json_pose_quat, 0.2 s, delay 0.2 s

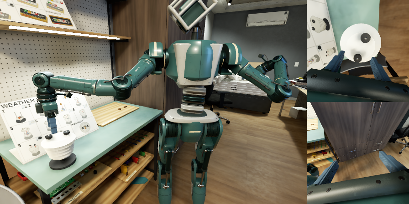R 265 -489 342, 70 48 -53, 66 -72 22, 110. L -237 673 185, -3 2 -100, -79 -61 1, 70. Base. Camera -868 270 504, 95 -5 -31, -5 -100 1
{"right": {"position": [0.265, -0.489, 0.342], "rotation": [0.083, -0.794, -0.366, -0.478], "gripper": 0.110}, "left": {"position": [-0.237, 0.673, 0.185], "rotation": [0.004, -0.897, 0.441, 0.017], "gripper": 0.070}, "base": [0.000, 0.000, 0.000]}

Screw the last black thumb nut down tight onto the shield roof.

{"left": {"position": [-0.203, 0.625, 0.224], "rotation": [0.010, -0.899, 0.438, 0.025]}}
